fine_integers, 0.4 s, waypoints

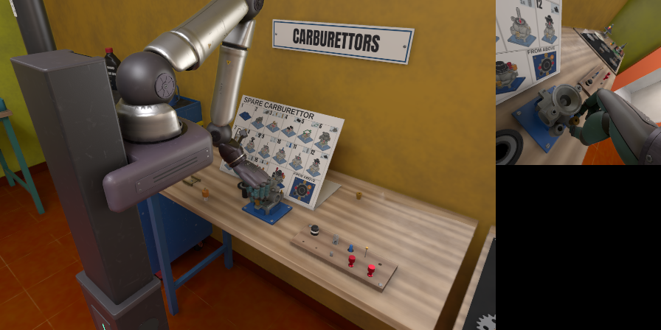R 341 -54 65, 0 0 -100, 26 -97 0, 7, tips 15 30 124, 16 59 126, 7 45 70, -10 42 62, -21 41 55. Base. Camera -316 -592 657, 66 58 -48, 65 -76 -2
34096,-5431,6511,31134,4129,-10,651,1475,3035,12445,1560,5897,12587,662,4476,6974,-1012,4188,6198,-2126,4105,5543,0,0,0

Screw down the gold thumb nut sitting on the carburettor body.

34198,-5444,6539,31138,4107,16,918,524,2948,12444,2566,5970,12576,662,4467,6884,-1018,4183,6121,-2130,4108,5507,4,-1,0
